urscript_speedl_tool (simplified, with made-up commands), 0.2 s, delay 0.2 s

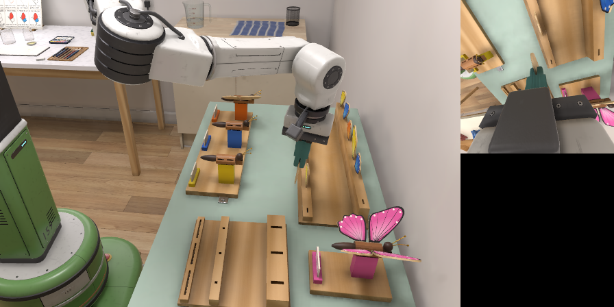R 149 494 700, -6 99 11, 94 9 -32, 2. Base. Camera 638, -1 56 83, 100 2 0

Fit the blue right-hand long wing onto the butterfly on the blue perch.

speedl(in_tool([0.047, -0.103, -0.021, 0.28, 0.25, 0.61]), a=5)
rq_move(255)
set_base([0.000, 0.000, 0.00])
